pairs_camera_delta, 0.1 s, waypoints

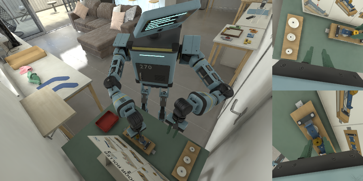R 10 301 837, 8 70 71, -82 45 -35, 36. L 211 261 764, -16 86 49, -75 -43 50, 30. Base. Camera 877, -9 -69 -72

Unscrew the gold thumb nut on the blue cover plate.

R: position x=+0 y=+0 z=+0 rotation rx=+3.1 ry=+25.9 rz=+26.9 | L: position x=+0 y=-1 z=-1 | base forward=+0 left=+0 turn_left=+0.0
